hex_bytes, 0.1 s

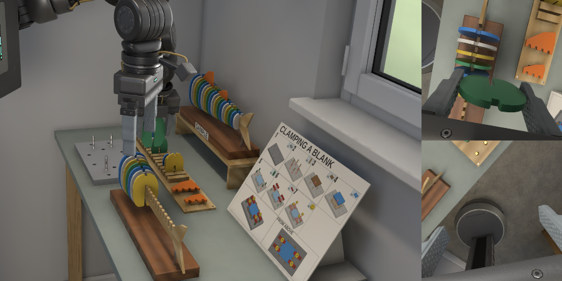R -99 393 995, 0 100 0, -19 0 -98, 110. L -116 583 1515, -10 96 25, 93 0 38, 67. Base. Camera 835, 2 37 93, 100 -7 0

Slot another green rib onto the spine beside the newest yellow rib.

8008008008008008000007317A27EA80080080072E800800800
